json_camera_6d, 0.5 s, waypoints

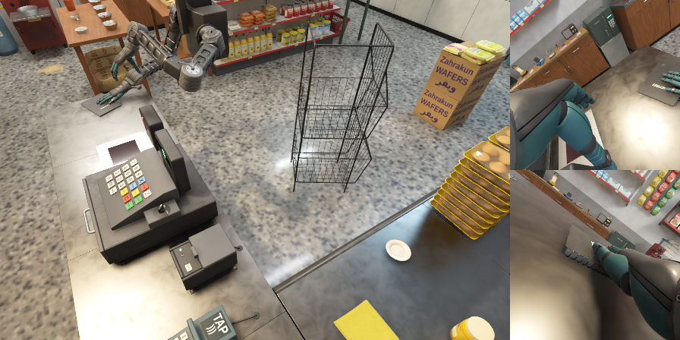R -869 -398 1850, -29 81 51, -73 16 -67, 32, tips 56 104 75, 27 145 95, 4 156 99, -18 147 95. L -647 -487 1492, 0 69 72, 86 -37 35, 96, tips 15 12 123, 21 -106 124, 4 -106 125, -12 -107 122. Base. Camera 1861, 0 -69 -72
{"right": {"position": [-0.869, -0.398, 1.850], "rotation": [0.623, 0.563, -0.542, -0.725, 0.158, -0.670], "gripper": 0.032, "thumb": [0.056, 0.104, 0.075], "index": [0.027, 0.145, 0.095], "middle": [0.004, 0.156, 0.099], "ring": [-0.018, 0.147, 0.095]}, "left": {"position": [-0.647, -0.487, 1.492], "rotation": [-0.510, -0.622, 0.594, 0.860, -0.368, 0.353], "gripper": 0.096, "thumb": [0.015, 0.012, 0.123], "index": [0.021, -0.106, 0.124], "middle": [0.004, -0.106, 0.125], "ring": [-0.012, -0.107, 0.122]}, "base": [0.000, 0.000, 0.000]}

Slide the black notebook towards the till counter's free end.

{"right": {"position": [-0.799, -0.410, 1.875], "rotation": [0.624, 0.563, -0.543, -0.730, 0.171, -0.662], "gripper": 0.017, "thumb": [0.056, 0.104, 0.074], "index": [0.026, 0.141, 0.099], "middle": [0.004, 0.152, 0.104], "ring": [-0.018, 0.144, 0.100]}, "left": {"position": [-0.646, -0.487, 1.493], "rotation": [-0.510, -0.622, 0.594, 0.860, -0.369, 0.352], "gripper": 0.096, "thumb": [0.015, 0.012, 0.123], "index": [0.021, -0.106, 0.124], "middle": [0.004, -0.106, 0.125], "ring": [-0.012, -0.107, 0.122]}, "base": [0.000, 0.000, 0.000]}
